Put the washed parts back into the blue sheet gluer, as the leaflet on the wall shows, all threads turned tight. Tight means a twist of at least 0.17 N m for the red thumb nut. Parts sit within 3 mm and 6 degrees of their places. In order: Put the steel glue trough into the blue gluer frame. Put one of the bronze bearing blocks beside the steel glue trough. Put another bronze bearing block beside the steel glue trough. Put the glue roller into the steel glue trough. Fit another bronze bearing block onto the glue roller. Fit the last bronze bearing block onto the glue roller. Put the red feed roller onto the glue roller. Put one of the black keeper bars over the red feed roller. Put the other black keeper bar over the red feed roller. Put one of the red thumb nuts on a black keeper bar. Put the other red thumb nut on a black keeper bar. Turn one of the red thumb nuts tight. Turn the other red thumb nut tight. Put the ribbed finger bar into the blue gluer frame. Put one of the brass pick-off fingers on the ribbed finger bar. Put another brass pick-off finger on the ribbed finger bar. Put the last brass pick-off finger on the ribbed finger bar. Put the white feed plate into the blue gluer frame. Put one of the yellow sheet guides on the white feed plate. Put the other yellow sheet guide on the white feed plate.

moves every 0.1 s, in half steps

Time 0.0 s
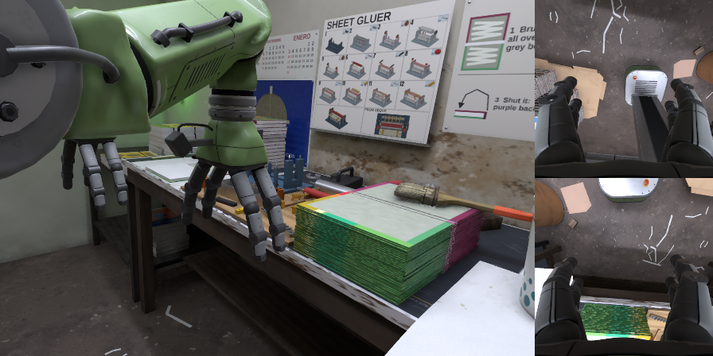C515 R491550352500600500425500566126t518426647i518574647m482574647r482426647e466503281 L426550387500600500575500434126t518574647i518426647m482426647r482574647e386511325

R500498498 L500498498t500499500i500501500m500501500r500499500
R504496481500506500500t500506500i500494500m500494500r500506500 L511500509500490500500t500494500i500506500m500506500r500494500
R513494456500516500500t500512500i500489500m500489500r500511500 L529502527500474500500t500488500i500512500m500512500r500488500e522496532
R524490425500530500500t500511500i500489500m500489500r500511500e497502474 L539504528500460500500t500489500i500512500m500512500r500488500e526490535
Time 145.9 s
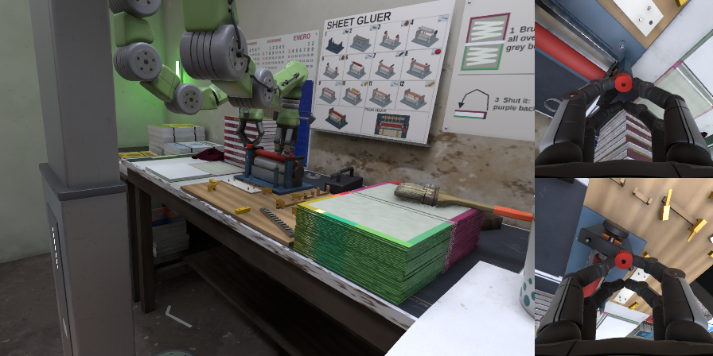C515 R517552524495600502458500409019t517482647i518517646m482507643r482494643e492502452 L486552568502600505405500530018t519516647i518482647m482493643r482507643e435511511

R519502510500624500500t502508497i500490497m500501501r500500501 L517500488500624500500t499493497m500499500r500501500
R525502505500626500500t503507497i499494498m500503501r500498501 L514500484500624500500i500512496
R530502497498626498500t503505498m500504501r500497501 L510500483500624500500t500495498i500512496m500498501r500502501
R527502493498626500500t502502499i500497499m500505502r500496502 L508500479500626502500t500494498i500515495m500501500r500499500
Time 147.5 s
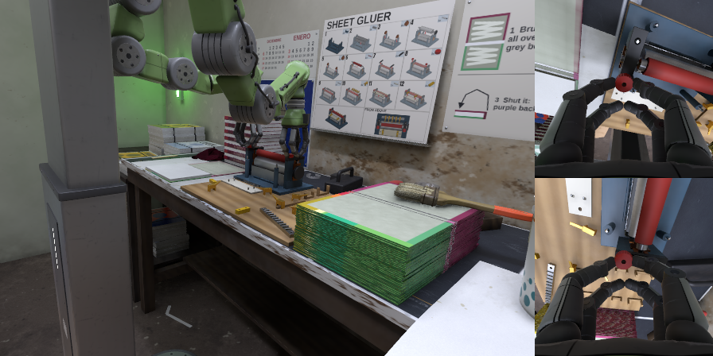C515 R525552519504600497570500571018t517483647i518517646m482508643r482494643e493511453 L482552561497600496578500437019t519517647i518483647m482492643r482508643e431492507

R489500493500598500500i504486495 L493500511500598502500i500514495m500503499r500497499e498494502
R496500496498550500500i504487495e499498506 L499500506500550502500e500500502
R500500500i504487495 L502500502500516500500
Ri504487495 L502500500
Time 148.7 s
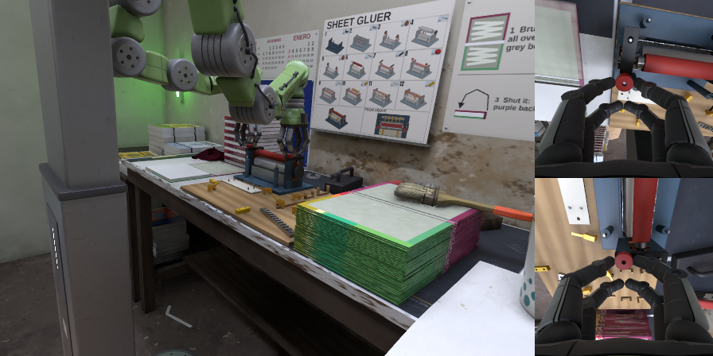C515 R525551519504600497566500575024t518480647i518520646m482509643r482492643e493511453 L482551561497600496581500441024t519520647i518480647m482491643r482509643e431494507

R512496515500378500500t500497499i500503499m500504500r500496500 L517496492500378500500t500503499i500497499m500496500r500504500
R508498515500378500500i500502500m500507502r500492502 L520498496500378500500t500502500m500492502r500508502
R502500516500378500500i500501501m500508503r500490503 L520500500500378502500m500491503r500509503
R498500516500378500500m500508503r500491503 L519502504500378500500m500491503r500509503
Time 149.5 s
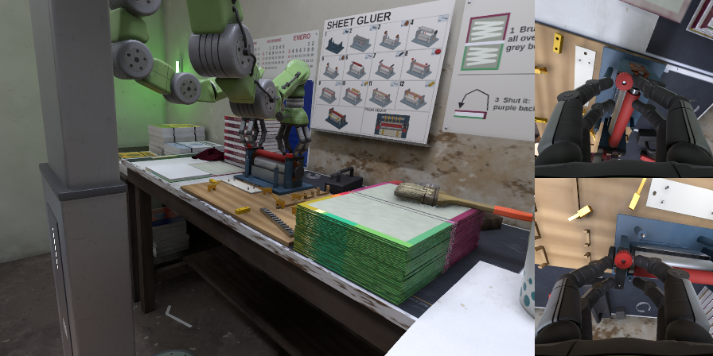C515 R524551526503600504416500555029t518477646i518522647m482521646r482479646e493508454 L488551562505600498547500588029t519523647i518477646m482479646r482521646e434504509

R486502504500378500500 L506500515500378500500
R486502500500378500500 L502500516500378500500
R486500498500378500500 L498502516500378500500
R485500494500380500500 L496500515500378500500
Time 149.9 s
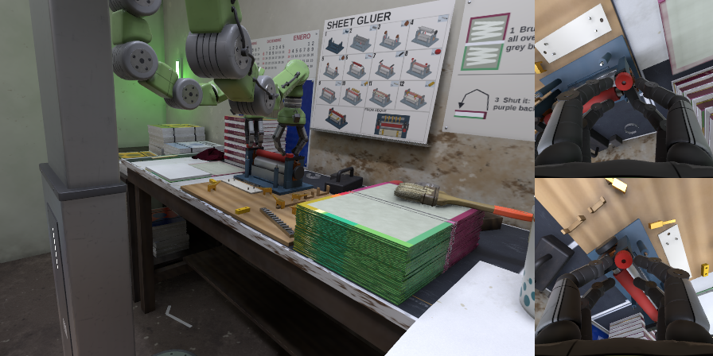C515 R520551526499600505404500472029t519477646i518522647m482522646r482478646e492506453 L488550566505600502464500593029t519523647i518477646m482478647r482522647e434508510

R487500489500378500500 L491500513500378500500
R490502487500378500500 L489500511500380500500
R494500485500378500500 L487500508500380500500
R496500482500380500500 L486502504500380502500
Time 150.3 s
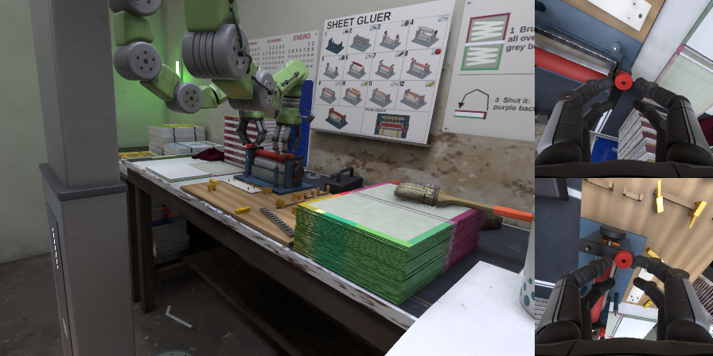C515 R518551524496600502458500409029t519477646i518522647m482522646r482478646e492503452 L486550568502600505406500534029t519523647i518477646m482478647r482522647e435511511

R500500482500380502500 L486502500500378502500
R502502482500378502500 L485500496500378500500
R506502483500378500500 L487500493500378500500
R510502483500378500500 L489500491500380500500
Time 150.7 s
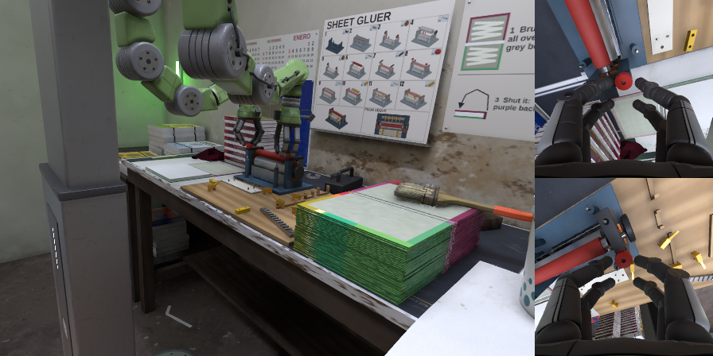C515 R517551520495600498541500409029t519477646i518522647m482522646r482478646e491499451 L482550568498600505413500450029t519523647i518477646m482478647r482522647e435513511

R514502484500380500500 L490502487500380500500
R517500488500378500500 L492500485500380500500
R515502492500404500500 L496502486500404500500
R508508497500450500500 L499508492500450502500
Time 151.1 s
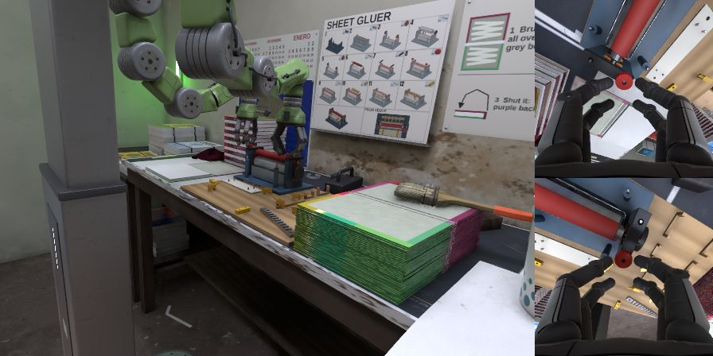C515 R520551518498600495594500466029t519477646i518522647m482522646r482478646e491495450 L480550565495600502475500403029t519523647i518477646m482478647r482522647e434515511

R504510498 L502510498
R502506500 L502506500500500500500
hold
L502500500
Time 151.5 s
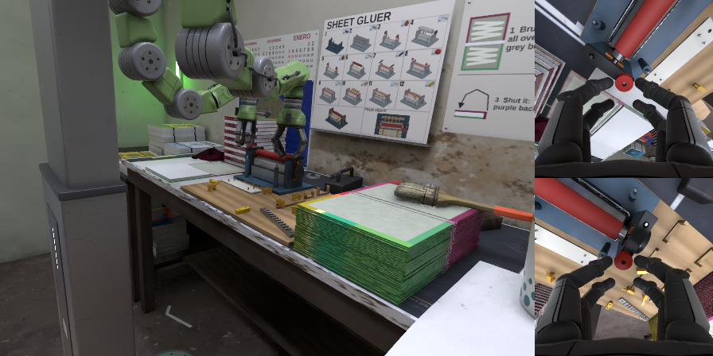C515 R520552518499600495596500472029t519477646i518522647m482522646r482478646e491496450 L480552565495600501481500402029t519523647i518477646m482478647r482522647e434515511

hold
Rt500504500i500495500m500495500r500505500 Lt499494500i500504501m500506500r500494500
R502502500500502500500 L502500498500502500500
R502502500500506500500t500504500i500495500 L502500500500508500500t500494500i500505500m500506500r500494500
R500500500500512500500t500504500i500496500m500497500r500503500 L502500502500514500500t500498499i500502499m500502499r500498499
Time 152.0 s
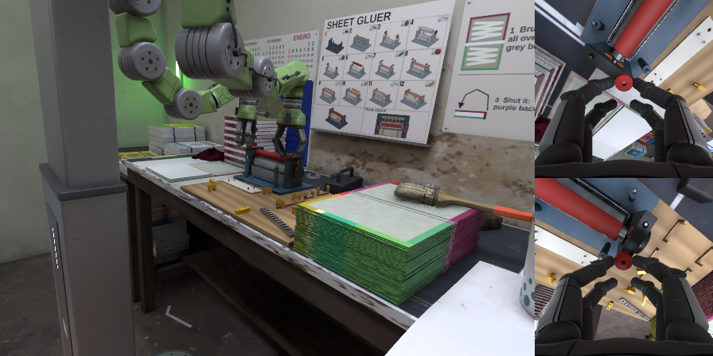C515 R520552518499600495595500470022t519481646i518519647m482518646r482482646e491496450 L480552565495600501479500402023t518518647i518479647m482483647r482517647e434515511

R496500500500540500500t500502499i500495498m500497499r500503499 L505502506500538502500t500495498i500508497m500506498r500494498
R492502505500580500500t500505498i500490496m500492497r500508497 L509502509500578502500t500497499i500505499m500501500r500499500
R491502509500610502500t500508497i500486494m500488495r500512495 L511500513500610500500t500496499i500504499m500504499r500497499
R491500513500622502500i500487495 L513500513500622500500t500492498i500508498m500507498r500493498
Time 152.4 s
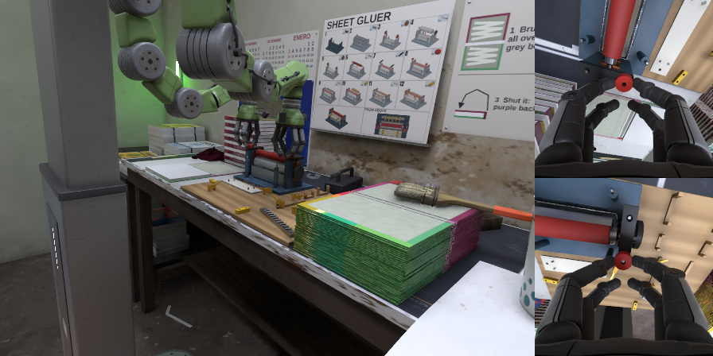C515 R518552519496600496571500429019t519482646i518517646m482511644r482490644e491498450 L481552567496600504436500423020t519518647i518482647m482486646r482514646e435514511

R494500515500624500500t500509497i500487495m500493498r500507498 L517500510500624500500t500489496i500514495m500512495r500488495
R496500517500624500500 L519500506500624500500
R502500518500624500500 L520500502500624500500t500491497i500512496m500505498r500495498
R506500517500624500500 L520500498500624500500t500493497i500509497m500500501r500500501
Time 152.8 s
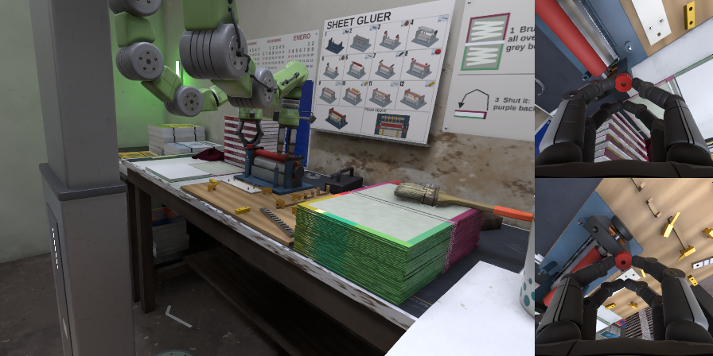C515 R517552522494600500491500400018t519483646i518517646m482507643r482493643e492502452 L484552569500600506400500500018t519516647i518482647m482494643r482506643e435513511

R510500515500622500500 L519500494500622500500t500495498i500507498m500498501r500502501
R511500513500622500500 L517500490500622500500i500505498m500497501r500503501
R515500510500624500500 L515500486500624500500t500496499i500504499m500496501r500504501
R517500508500624500500 L512500485500624502500t500497499
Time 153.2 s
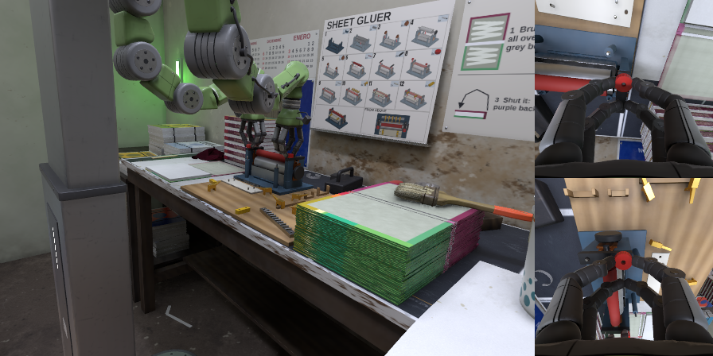C515 R519552525497600504419500442018t518483646i518517646m482507643r482493643e492506453 L488552567504600504435500576019t519517647i518481647m482491645r482509644e435511511

R519500504500624500500 L510500483500624502500t499496499
R520500500500624500500 L506500481500622500500t499495498i500507498m500501500r500499500
R520500496500624500500 L502500482500622500500t500494498i500508497m500503499r500497499
R519500494500624500500 L498500480500624500500
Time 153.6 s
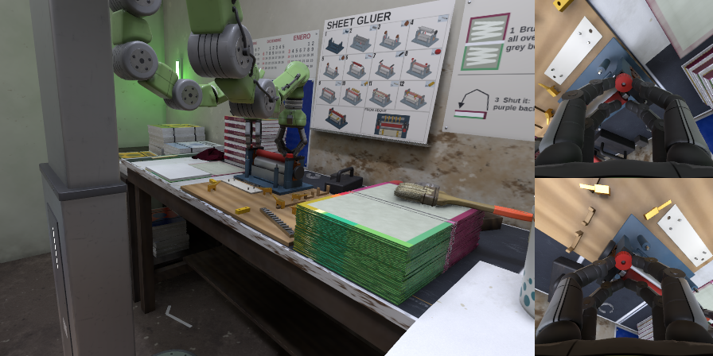C515 R523552526501600505403500525018t518483646i518517646m482507643r482493643e493508454 L489552564505600500516500599019t518517647i518482647m482490645r482510645e434508510

R517500490500624500500 L494500483500624500500
R515500486500624500500 L490500485500624500500i500506498m500500501r500500501
R512500483500624500500 L487500487500624502500m500499501r500501501
R508500481500622502500 L485500490500622502500t499495499i500505499m500498501r500502501
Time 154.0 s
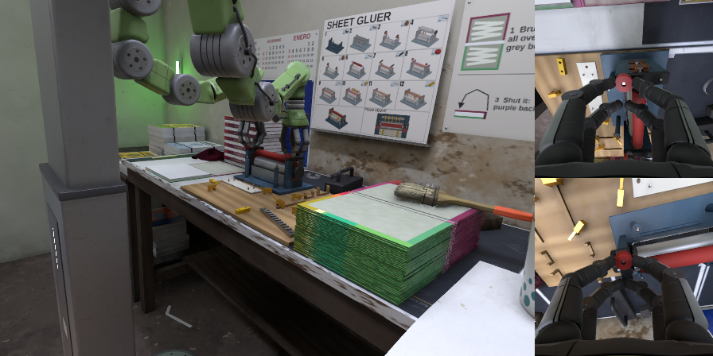C515 R526552524505600503457500590018t518483646i518517646m482507643r482493643e493510454 L487552560503600496586500551019t519517647i518482646m482491645r482509645e433504508

R504500481500622502500 L483500494500622500500t499496499i500504499m500498501
R500500482500624500500 L484500498498624500500m500497501r500503501
R496500482500624500500e498504504 L484502502500624502500t500496499i500503499e494438497
R492500483500624502500 L485500506500624502500m500498500
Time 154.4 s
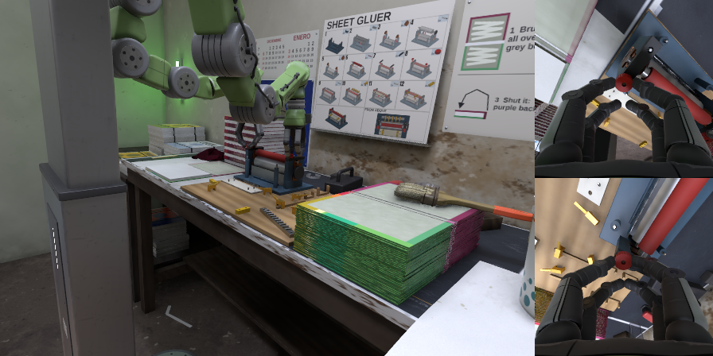C515 R526552520505600498542500591018t518483646i518517646m482507643r482493643e493511453 L483552560498600495594500467020t518517647i518482647m482489646r482511646e432497507

R490500485500622502500 L487500508500622500500t500497499i500502499m500498500r500502500
R487500487500622500500 L489502513500624500500e496492502
R489500491498596500500 L491500511500598500500e498500502
R496500496500552502500 L497500506500552500500
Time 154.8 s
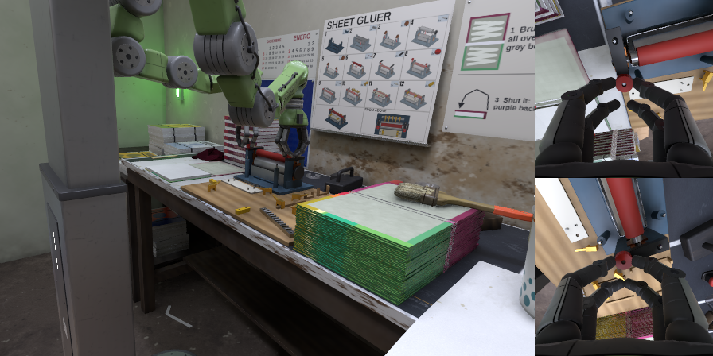C515 R523552518502600495594500533018t518483646i518517646m482507643r482493643e493513453 L480552562495600498541500409020t519518647i518482646m482487646r482513646e431492507

R500500498500516502500 Lt500494498i500505499m500503499r500497499
Lt500492497i500507498m500505498r500495498
Li500508498m500506498r500494498
R502500500500494500500t500504498i500493498m500499499r500501499 L502500498500494502500t500496499i500504499m500501500r500499500
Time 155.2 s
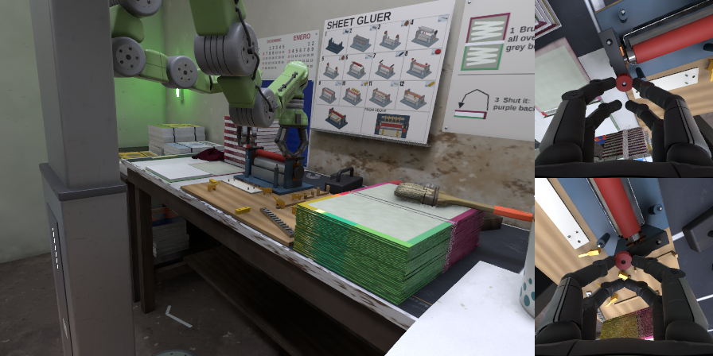C515 R523552518501600495597500526018t518483646i518517646m482507643r482493643e493513453 L480552563495600498535500406019t519517647i518482646m482491644r482509644e431492507

R504500500500486500500t499500500i500499500m500499500r500501500 L502500498500486502500t500501500i500499500m500497501r500504501
R506500501500460500500t500499500i500501500m500501500r500499500 L503500494500458500500t500502500m500495501
R511498505500420500500t500499500i500502500m500502500r500498500 L507498489500420500500t500502500i500498500m500494501r500505501
R513496509500392500500t500498500i500502500m500503500r500497500 L513494487500390500500t500502500i500497500m500495501r500504501
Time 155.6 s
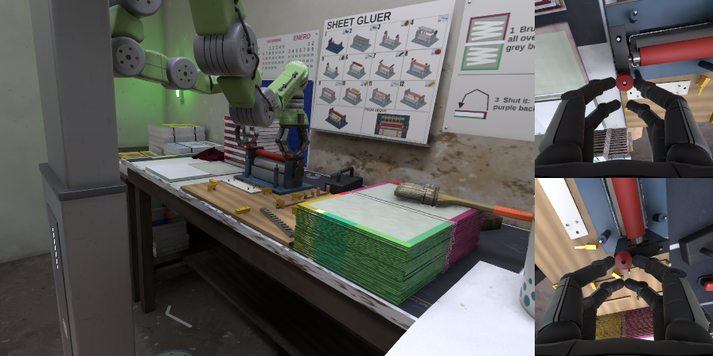C515 R524552518503600496585500553022t518481646i518519647m482508643r482492643e493513453 L481552561496600497561500421023t519520647i518481647m482487645r482513645e431493507

R513494511500382500500t500497500i500502500m500503500r500497500 L517492490500380500500t500503500i500496500m500496501r500504501
R511496513500380500500t500497500i500502499m500503500r500497500 L519496492500378500500t500504500i500496500m500493501r500507501
R510498515500380500500i500501500m500508502r500492502 L520500496500376500500t500502499i500498500r500507500
R506500517500380500500t500499500i500501500m500509502r500491502e500484504 L520500500500376500500t500500499i500501500m500495500r500505500
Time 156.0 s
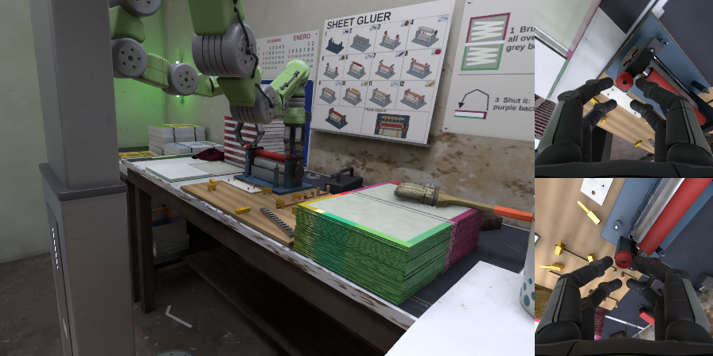C515 R526551521505600499517500599027t518478646i518521646m482512644r482488644e493511454 L484550560500600495600500494031t519524647i518477647m482481646r482519646e432497508

R502502516500380500500m500509502r500491502 L520502502500378500500i500501500m500497500r500503500
R496502515500380500500m500506502r500494502 L519502506500378500500
R493502513500380500500m500504501r500496501 L515502508500378500500
R491500513502380500500 L513498513502378500500
